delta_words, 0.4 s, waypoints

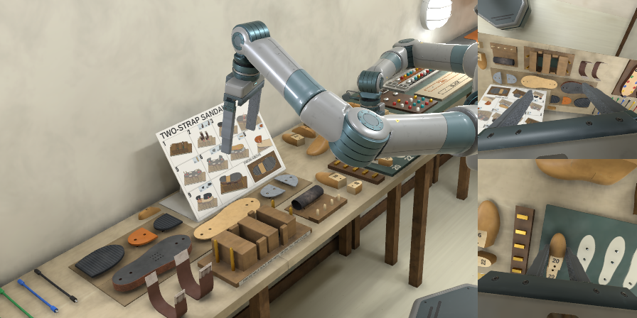R 377 973 1879, 0 100 0, 64 0 76, 41. L -50 636 1361, -18 98 9, -44 0 -90, 128. Base. Camera 1001, -4 46 89, 100 8 0

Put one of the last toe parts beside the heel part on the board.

R right 3 down 6 near 5 tipaway 0 close 10 L right 0
